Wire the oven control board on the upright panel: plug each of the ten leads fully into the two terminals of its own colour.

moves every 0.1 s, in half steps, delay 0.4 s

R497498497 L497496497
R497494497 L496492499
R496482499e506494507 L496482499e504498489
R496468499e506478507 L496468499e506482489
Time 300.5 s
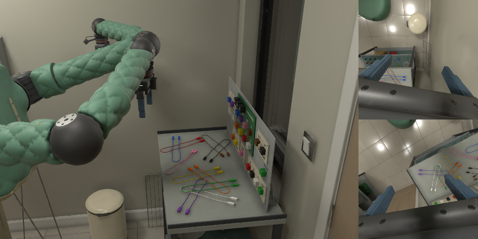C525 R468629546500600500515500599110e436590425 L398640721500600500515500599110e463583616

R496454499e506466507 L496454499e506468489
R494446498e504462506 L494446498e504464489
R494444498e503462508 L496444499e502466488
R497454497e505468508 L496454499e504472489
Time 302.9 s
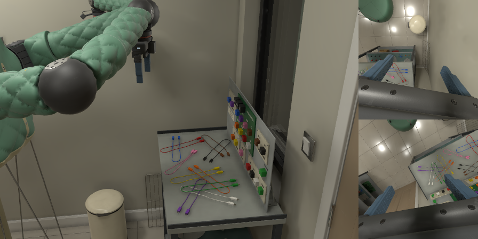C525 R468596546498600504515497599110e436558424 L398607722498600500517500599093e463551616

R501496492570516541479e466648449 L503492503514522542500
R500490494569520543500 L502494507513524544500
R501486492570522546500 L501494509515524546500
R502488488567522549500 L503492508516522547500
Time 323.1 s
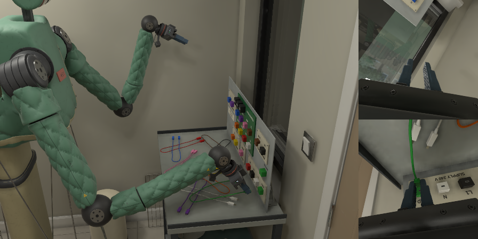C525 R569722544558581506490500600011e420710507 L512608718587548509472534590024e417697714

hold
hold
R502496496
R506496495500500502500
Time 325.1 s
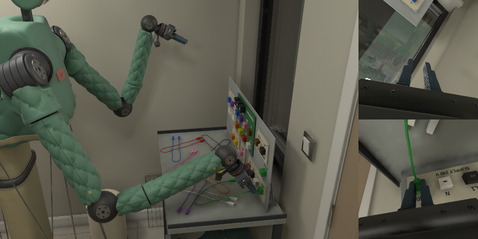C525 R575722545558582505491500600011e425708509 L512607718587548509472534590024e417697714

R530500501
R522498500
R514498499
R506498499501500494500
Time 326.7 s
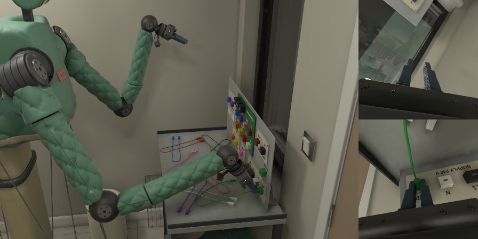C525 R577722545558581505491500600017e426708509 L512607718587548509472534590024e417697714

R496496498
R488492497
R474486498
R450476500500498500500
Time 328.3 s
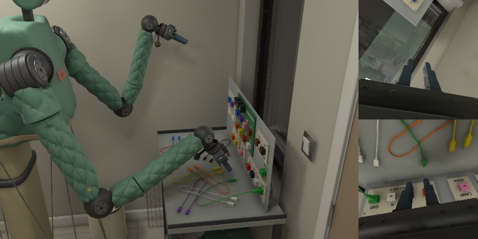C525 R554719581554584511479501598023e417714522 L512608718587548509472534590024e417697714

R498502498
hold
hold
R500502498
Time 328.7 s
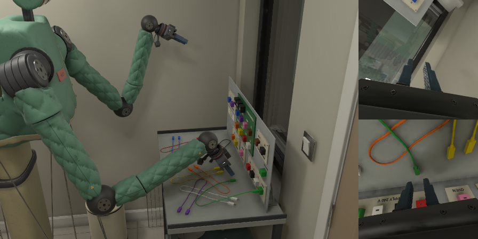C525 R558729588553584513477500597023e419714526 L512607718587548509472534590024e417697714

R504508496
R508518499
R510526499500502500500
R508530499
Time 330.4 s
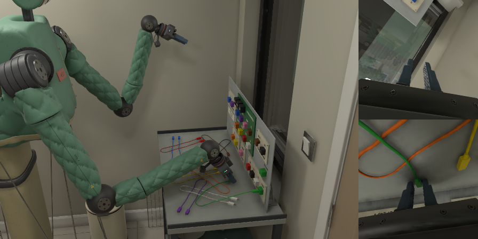C525 R561740588553584512478500598011e418714528 L512608718587548509472534590024e417697714

hold
R500494502
R496488504
R476474502
R454456498
R450426496
R459402490
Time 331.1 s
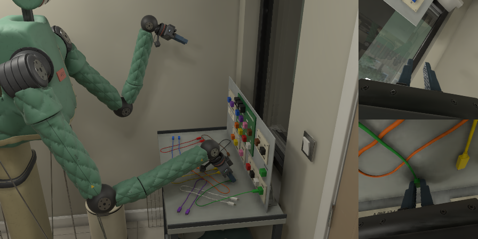C525 R561739589553584512478500598011e419714528 L512608718587548509472534590024e417697714

R470394475500502500500
R480396454500504500500
R490416425500506500500
R498434403500508498500
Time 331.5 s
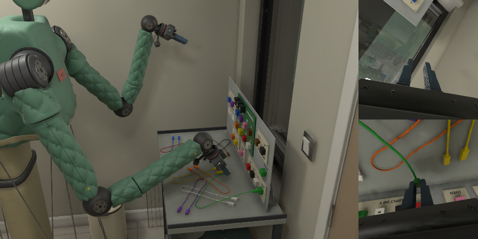C525 R554730589554584512478500598011e415716526 L512608718587548509472534590024e417697714

R501446390500508498500
R502448388500508498500
R506452386500510498500
R515460395500510498500
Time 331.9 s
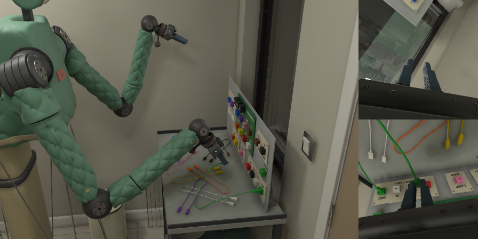C525 R549708577554583510481500598011e416714521 L512608718587548509472534590024e417697714

R543482421500508498500
R570504452
R580514479
R573514496
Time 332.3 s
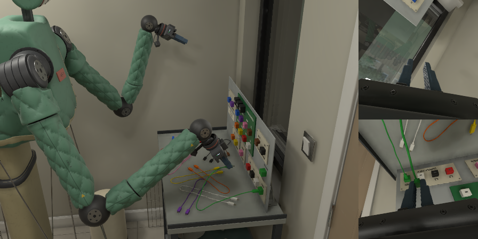C525 R551698553556582507488500599011e416712509 L512607718587548509472534590024e417697714

R550508504
R528500504
R510496501
hold
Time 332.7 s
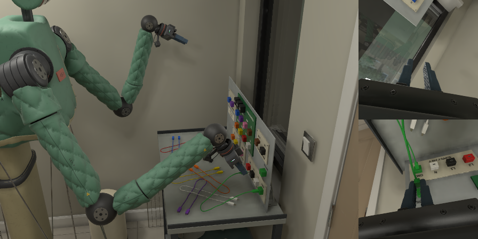C525 R565699544556582505490500600011e424708506 L512608718587548509472534590024e417697714

hold
hold
hold
hold
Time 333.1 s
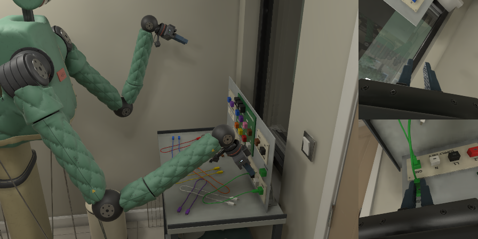C525 R571700545557582505490500600011e429705508 L512607718587548509472534590024e417697714

hold
hold
hold
hold
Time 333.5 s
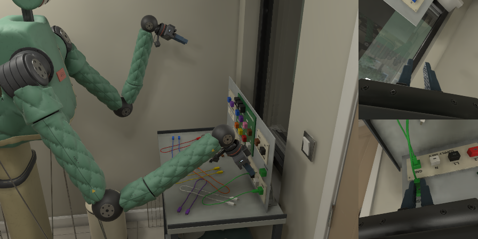C525 R571700545557582505490500600011e429705508 L512608718587548509472534590024e417697714

R502496498500502500500
R506496497
R508496497
R510498499
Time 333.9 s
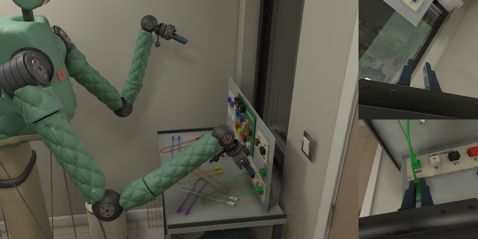C525 R571700545557582505490500600011e429705508 L512607718587548509472534590024e417697714

R508500499502500498500
R508500499
R508500499500500498500
R512498499
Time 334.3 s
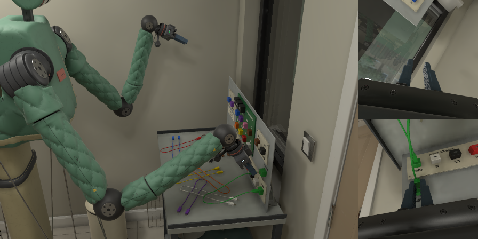C525 R573700544557582505491500600011e430705509 L512608718587548509472534590024e417697714

R516498499500500496500
R520498500
R524498500
R528498500
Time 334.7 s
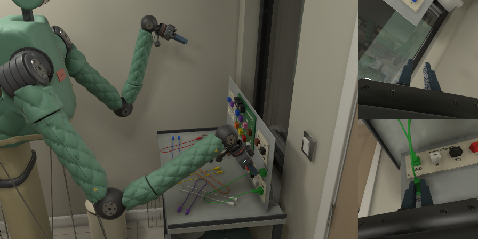C525 R575700545557582505491500600011e431704509 L512607718587548509472534590024e417697714

R524498500
R520498500
R512498499
R504498498500502496500
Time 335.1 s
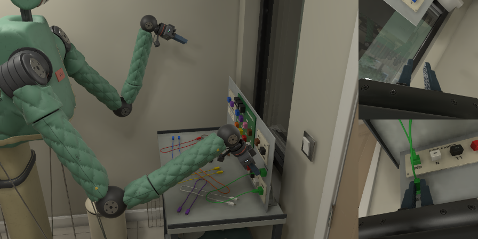C525 R577700545557582505491500600011e433703510 L511607718587548509472534590024e417697714

R498496498
R496496498500500498500
R494496499
R496496500500500500500
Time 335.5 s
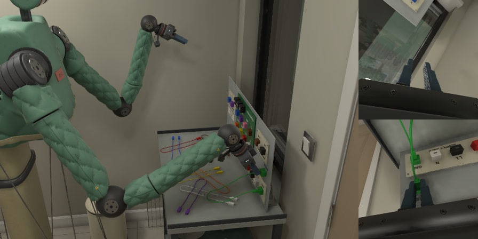C525 R577700545557582505491500600010e434703510 L512607718587548509472534590024e417697714

hold
hold
R496496500502500500514 L499506490500506502500
L504518480502512502500
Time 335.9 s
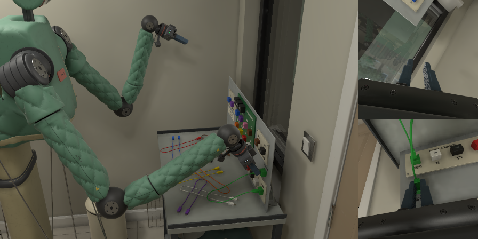C525 R577700545557582505492500600010e433704510 L512608718587548509472534590024e417697714

L511538463502524504500
R494496497 L517556447503536508500
R488494497 L522578430505550510500
R478488496 L525592418507558513500e467522487
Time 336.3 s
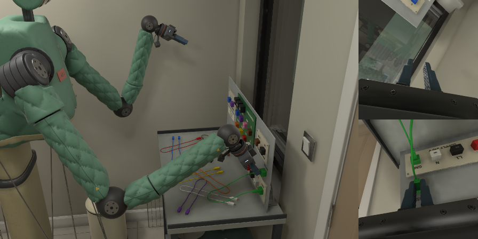C525 R577700545557582505492500600011e433704510 L512609717587549507474533591024e416697714

R460478493 L526600412509562513500e473518490
R441468489 L526600410511564511500e480512496
R423456481502504498500 L523600414511564509500e488506503
R414442473504508496500 L521598416511562507500e500498504
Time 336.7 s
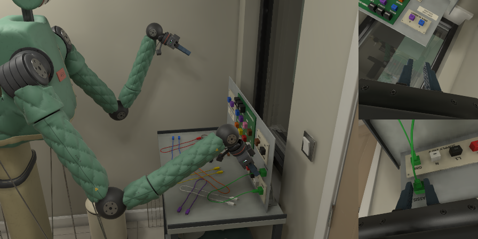C525 R575699545557582505492500600024e432704509 L517623705582555483500530596024e410701712

R411436460506510495500 L519598417514564505500e508494505
R414428450509514493500 L521600418516566505500e520490504
R420428445511516493500 L519598421516564503500e528486502
R421426441511516491500 L519602419516564499500e534484501
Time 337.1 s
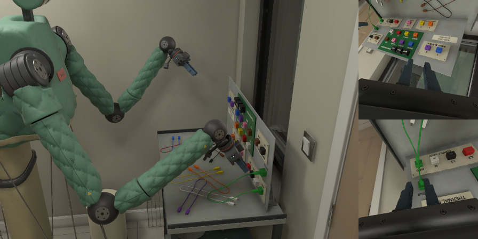C525 R562692542558581505494499600024e425707506 L523645686562563454542524588024e405704711

R423426441511516491500 L517598421516564497500e541482495
R423424441511518491500 L517598423514564497500e549480490
R423424441509518491500 L521600424514566495500e558476483
R426430445509516491500 L524598426515564491500e564462500
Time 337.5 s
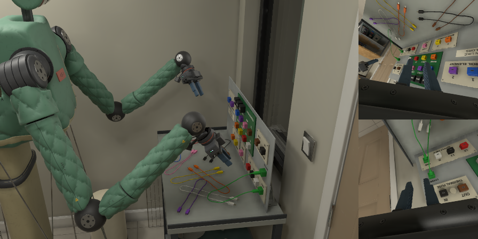C525 R543677531563578504504492600024e414711501 L527668668533571438578517560024e406703712

R438438452507514491500 L524596428513564489500e570452506
R451450462505510492500 L522596436511562489500
R464464475503506494500 L519602439509558489500
R479478484502504496500 L519602447509548489500
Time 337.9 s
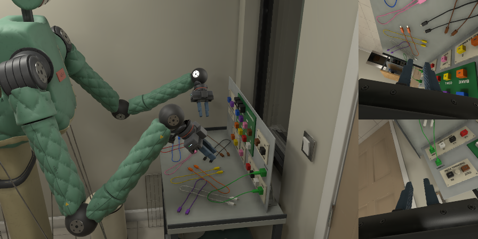C525 R527661519569573501515484598024e406713498 L532690651504577437598510517024e415699711

R491488493 L517592467505532492500
R494494499 L514578483502518496500
L508554499
L502532502
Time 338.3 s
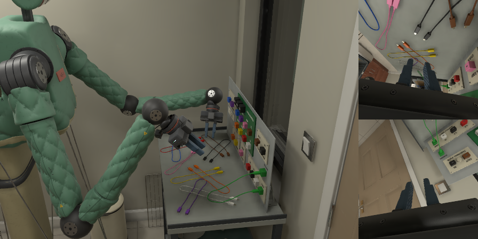C525 R518652512572569499520480596024e403713496 L537713637483582446596502473024e428692708

L498512502500500498500
hold
hold
hold
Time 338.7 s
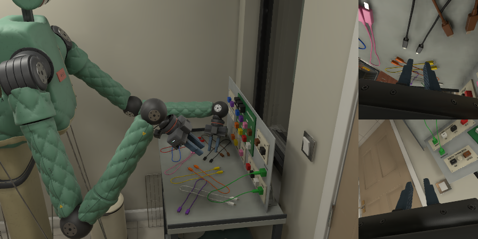C525 R518652511573569499521479596024e402713496 L540728634478584450592501462024e432691703

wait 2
R498494504 L498496504
hold
R498496504
hold
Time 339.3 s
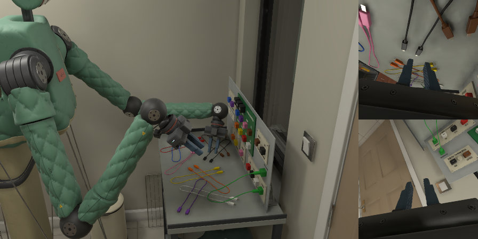C525 R518652511573569499521479596024e402713496 L540730634479584450592500462024e432691703

hold
L498502500
L496508498500498500500
L493518491
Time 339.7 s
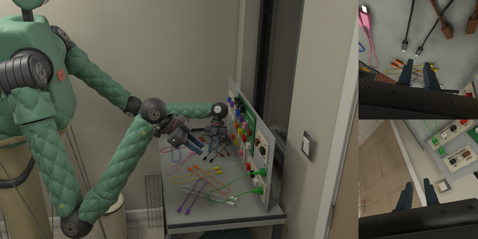C525 R518652511573569499521479596024e403713496 L540730634479584450592500462024e432691703

L491526489500498498500
L491530491500498498500
L493530493
L494524497498498500500
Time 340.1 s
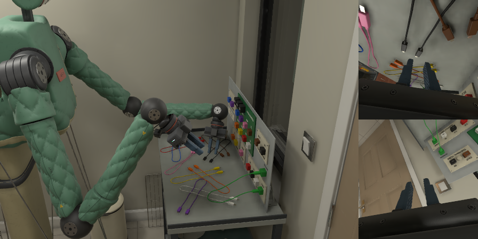C525 R518652511573569499521479596024e403713496 L540731634479584450593500462024e432692703

L498514500
L500504502500500500500
hold
hold
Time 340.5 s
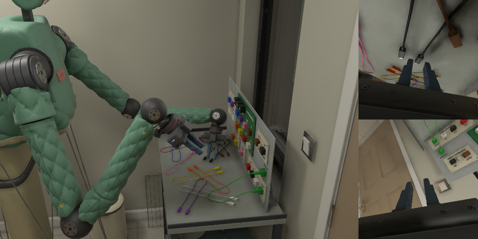C525 R518652511573569499521479596024e403713496 L539738631480584449593500463024e430694701

hold
R496496502 L496496502500500500476
hold
L498498502
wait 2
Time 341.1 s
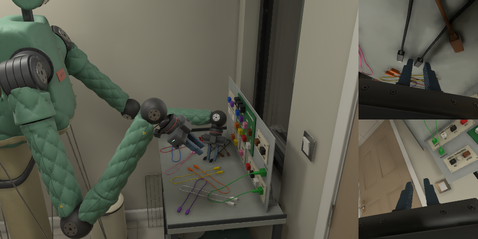C525 R518652511573569499521479596024e403713496 L539740631480584449593500464024e430694700

hold
hold
hold
L496486502
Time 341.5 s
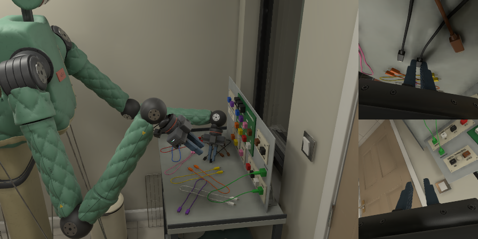C525 R518652511573569499521479596024e402713496 L539739631480584449593500464011e429694700

L494472501
L484450501
L476432494500496500500
L486428471500476500500
L503432446500454500500
L508454430498438500500
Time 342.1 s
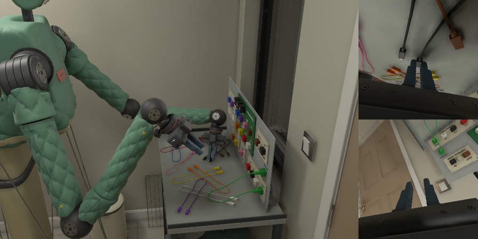C525 R518652511573569499521479596024e403713496 L538737631480584449593500464011e429694701

L507478424498430500500e467544439
L505490420500426500500e462548426
L505490420500426500500e467542421
L511488423500426500500e473536413
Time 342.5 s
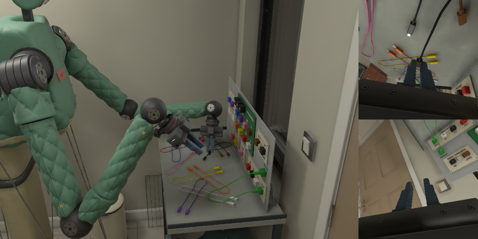C525 R517651511573569499521479596024e402713496 L537723625490584447598500481011e426696701

L516488427500428500500e484528404
L522490430500428500500e491522393
L528490432500428500500
L528490432502426500500
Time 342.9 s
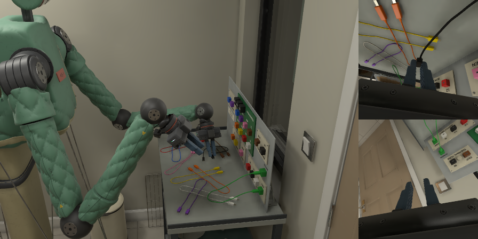C525 R518652511573569499521479596024e403713496 L538720608518584449594500534011e417706688

L528488434502428500500
L526488432502428500500
L526492432500428500500e528472388
L545504444500436500500e559456427
